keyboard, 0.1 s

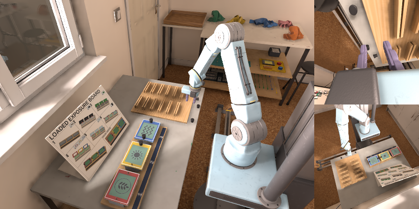R 214 816 983, 0 100 0, -90 0 44, 35. Base. Camera 1665, -1 65 76, 100 1 0

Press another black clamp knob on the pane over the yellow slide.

> d17 f10 w16
